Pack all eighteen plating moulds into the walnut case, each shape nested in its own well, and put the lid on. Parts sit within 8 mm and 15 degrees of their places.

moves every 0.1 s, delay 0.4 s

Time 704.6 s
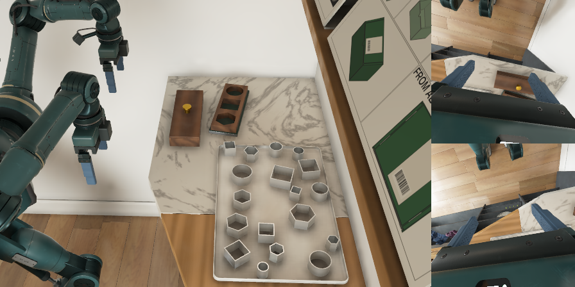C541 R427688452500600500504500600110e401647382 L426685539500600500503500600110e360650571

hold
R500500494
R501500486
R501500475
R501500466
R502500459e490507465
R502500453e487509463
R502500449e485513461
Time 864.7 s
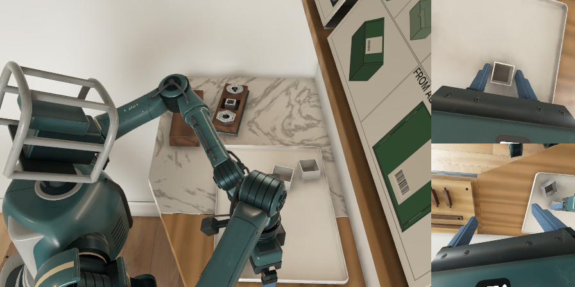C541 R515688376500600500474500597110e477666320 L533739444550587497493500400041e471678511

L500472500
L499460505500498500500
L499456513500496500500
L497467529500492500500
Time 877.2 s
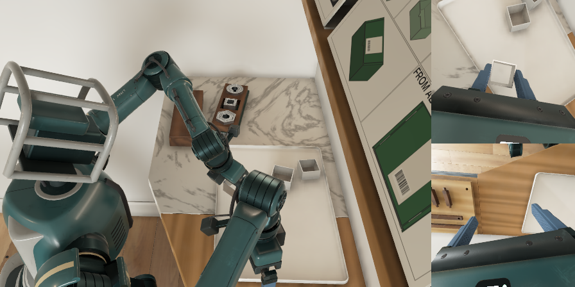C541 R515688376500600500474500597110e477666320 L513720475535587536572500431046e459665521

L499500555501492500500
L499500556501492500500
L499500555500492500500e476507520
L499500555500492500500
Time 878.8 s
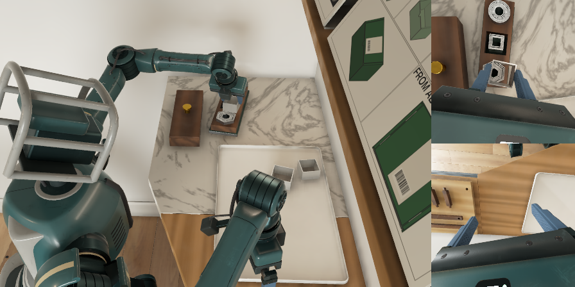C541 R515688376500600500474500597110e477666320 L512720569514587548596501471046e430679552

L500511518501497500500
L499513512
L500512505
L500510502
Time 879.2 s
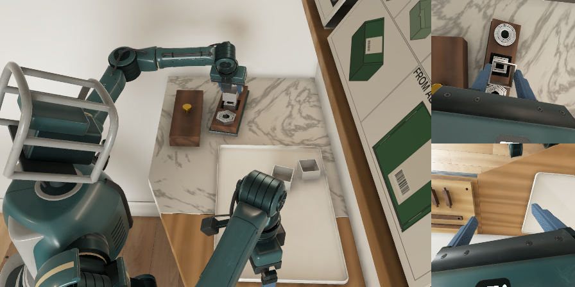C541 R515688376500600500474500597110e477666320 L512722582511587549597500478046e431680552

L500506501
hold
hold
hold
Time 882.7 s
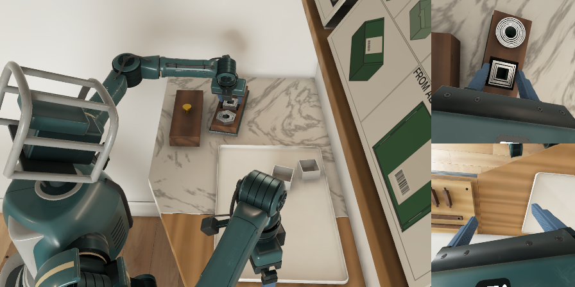C541 R515688376500600500474500597110e477666320 L512733585510586549598500479054e431685553

L531500459500519500500e517497491
L531500459500519499500e517499491
L531500458500518499500e518499489
L531500459500518500500e518500488
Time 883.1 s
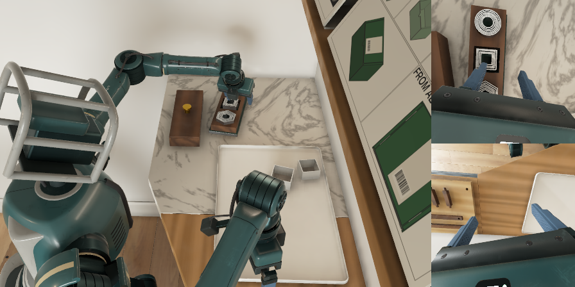C541 R515688376500600500474500597110e477666320 L522728571520587545591500459064e437682550

L531500459500519500500e520500487
L531500459499519500500e520499485
L530500458499519500500
L530500458500518499500
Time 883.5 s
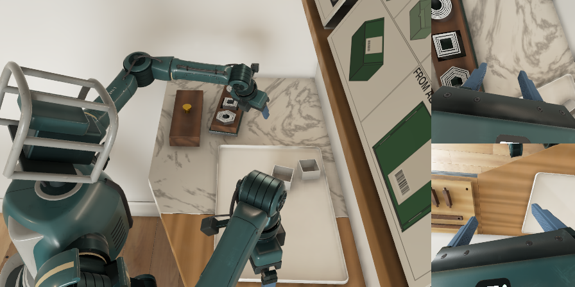C541 R515688376500600500474500597110e477666320 L536728553532587538576500435064e445681545

L530500458500518499500
L531500458500519499500
L531500458500519499500
L529501460500518499500e523503474
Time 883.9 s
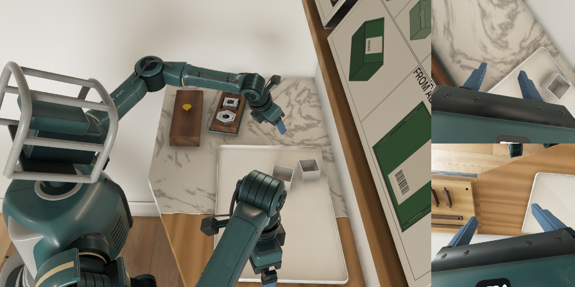C541 R515688376500600500474500597110e477666320 L549728535541587527554500416064e454682537

L527504462500516500500
L522507469500513499500
L514513480499509500500
L507513492
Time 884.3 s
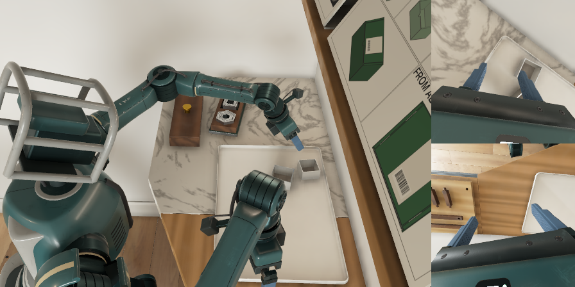C541 R515688376500600500474500597110e477666320 L562729516548587514529500404064e464684527

L502508497500501499500
hold
hold
L500500501500500500500
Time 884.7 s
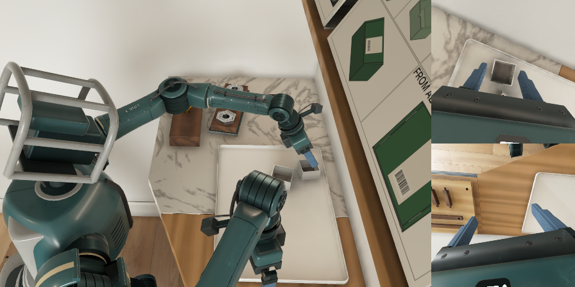C541 R515688376500600500474500597110e477666320 L570733505549587506512499401064e470688520

hold
hold
L500507500
L499513501
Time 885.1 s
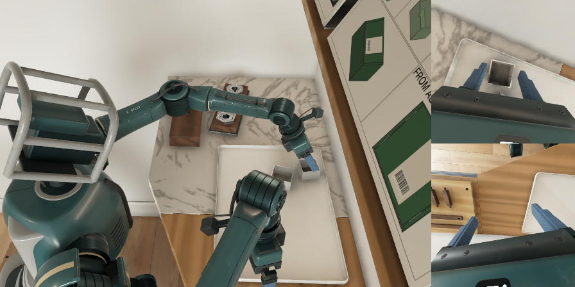C541 R515688376500600500474500597110e477666320 L570734504550587506512500401064e470688520

L499514501
L500510500
L500506499
hold
hold
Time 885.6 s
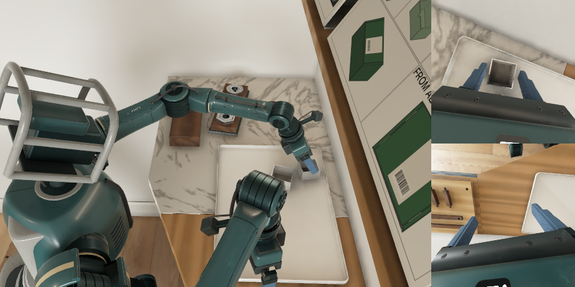C541 R515688376500600500474500597110e477666320 L570738505550587506512500401064e470690521

L500500500500500500480
hold
hold
hold
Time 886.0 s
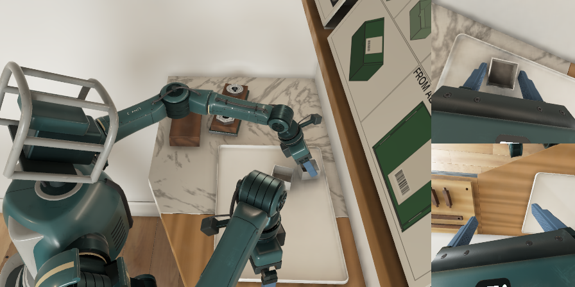C541 R515688376500600500474500597110e477666320 L570740505550587506512500401064e470691521

L500498500
L500486500
L500471501
L497459504500498500500
L493456510500496501500e494477499
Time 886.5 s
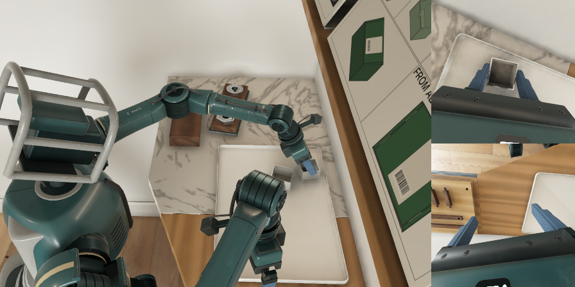C541 R515688376500600500474500597110e477666320 L570740505550587506512500401053e470691521

L484468523500490501500e486479511
L475484535500485500500e480485524
L471496541500482500500e476491528
L470498542500482500500e477493526
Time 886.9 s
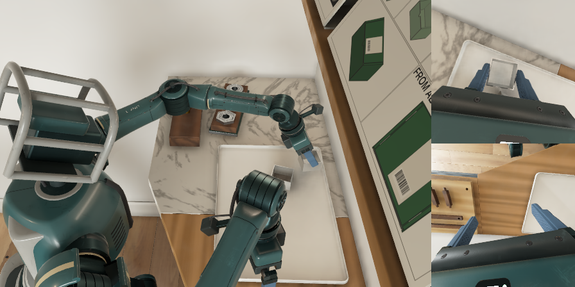C541 R515688376500600500474500597110e477666320 L569727506550587506514500401053e469684520

L471500540500482501500e478495522
L470501541500482501500e479495520
L470501540500482501500
L470500541500482501500
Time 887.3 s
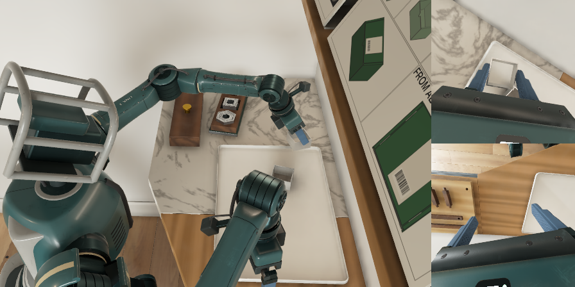C541 R515688377500600500474500597110e477666320 L559720521547587517536500407053e459679532

L471500540500482500500
L470500540500482500500
L469500541500482500500
L470500540500482501500e481499511
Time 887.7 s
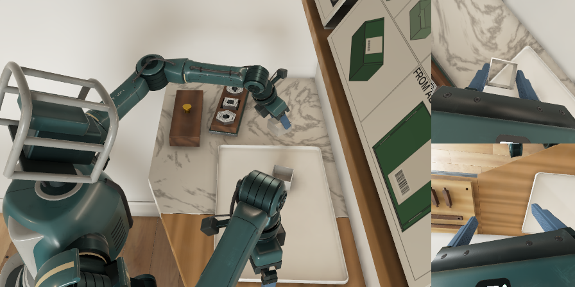C541 R515688376500600500474500597110e477666320 L546720539540587529559500420053e449678540

L470500539500482501500e483498509
L471500538500482501500e484500508
L473500536500484500500
L475500533500485500500
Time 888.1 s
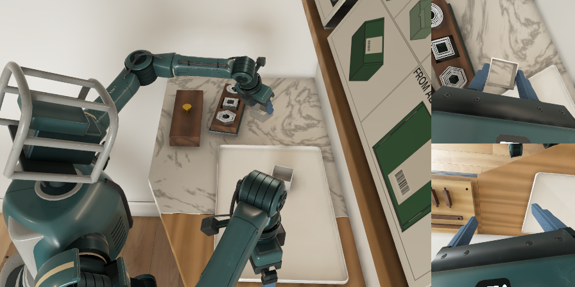C541 R515688376500600500474500597110e477666320 L533720557531587539579499438053e441678547

L478501529501487500500
L481503525501488500500
L484507520500490500500
L487511516500493501500
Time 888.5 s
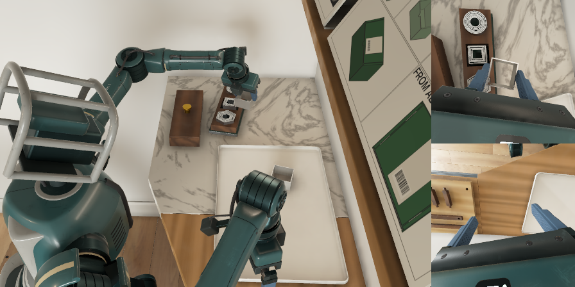C541 R515688376500600500474500597110e477666320 L521720573520587545592499460053e434679550

L492513511500495501500
L495513506500497500500
L498510502
L499507501
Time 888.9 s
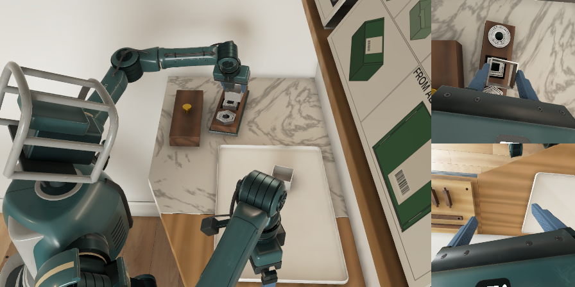C541 R515688376500600500474500597110e477666320 L513722583512587548597499476053e431681552

hold
hold
hold
hold
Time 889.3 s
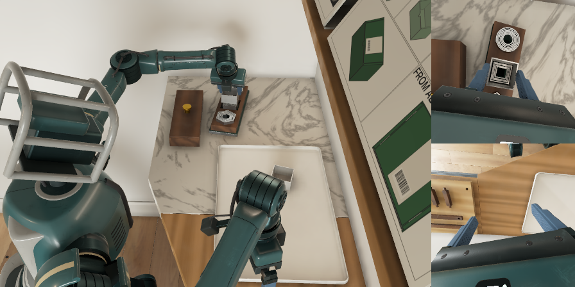C541 R514688376500600500474500597110e477666320 L511727586510587549598500479053e431683553

L501500499
L501502499
L501504500e502497499
L501505500
L501505500
L500506500
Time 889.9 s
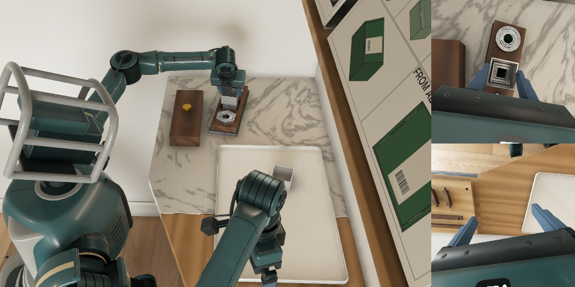C541 R515688376500600500474500597110e477666320 L511728585510587549598500479053e431683553

L499506501
L499505500
L500505500
L500506500
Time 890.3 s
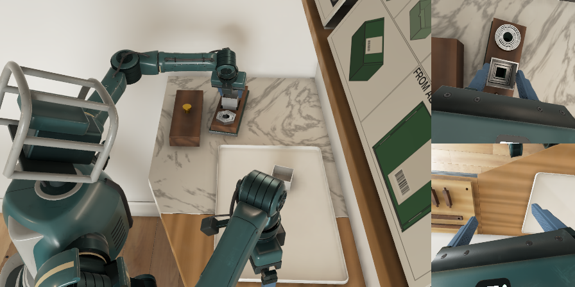C541 R515688376500600500474500597110e477666320 L512730585510587549598500479053e431683553

L500506500
L500505500
L500505500
L500506500
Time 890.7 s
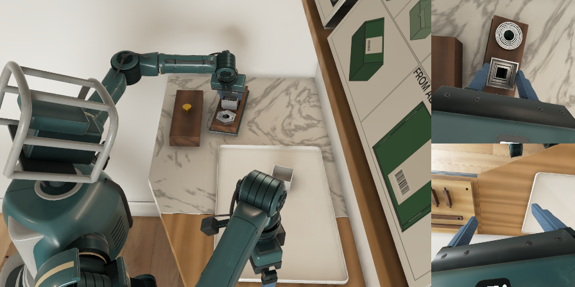C541 R515688376500600500474500597110e477666320 L512732586510587549598500479053e431684553

L500506500
L500506500
L499505500
L499504500
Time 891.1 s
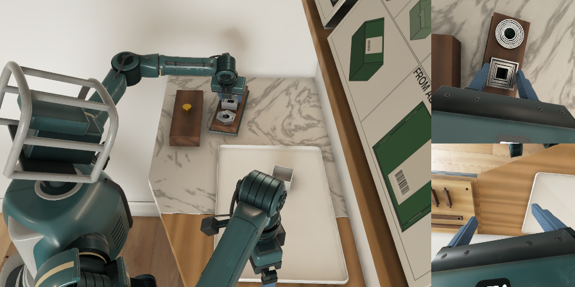C541 R515688376500600500474500597110e477666320 L512735586510587549598500479053e431685554

hold
hold
L500500500500500500510
L500500500500500500508
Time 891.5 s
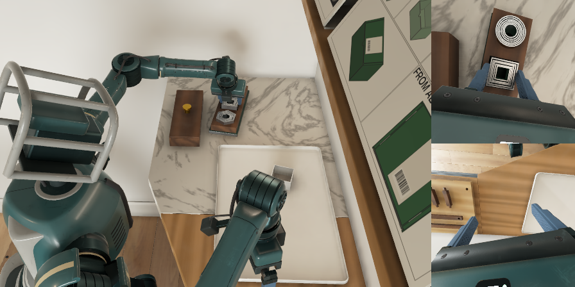C541 R515688376500600500474500597110e477666320 L512737586511587549598500479053e431686554

hold
hold
hold
L500492500
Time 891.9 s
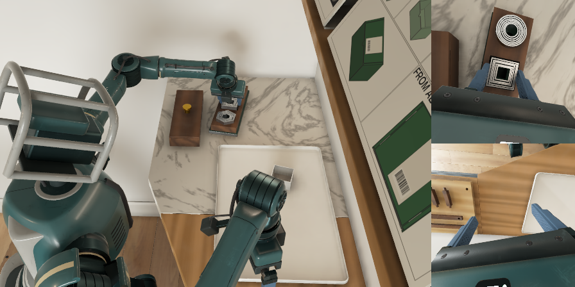C541 R515688376500600500474500597110e477666320 L512737586511587549598500479061e431686554

L500481499500500500510
L506477487
L514482469500501500500
L520490456e519489489
L522496450500501500500e522489486
